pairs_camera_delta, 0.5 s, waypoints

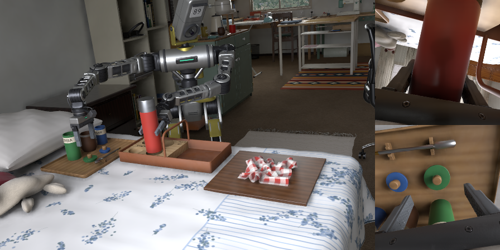R -462 68 1708, 11 95 30, -37 32 -87, 90. L -164 29 1608, -37 68 -64, 89 4 -46, 70. Base. Camera 641, -11 -95 -30

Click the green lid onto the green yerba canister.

R: position x=+9 y=+56 z=+18 grip=-44 | L: position x=-1 y=+0 z=+0 rotation rx=+0.1 ry=-0.1 rz=+0.0 grip=-10 | base forward=+0 left=+0 turn_left=+0.0
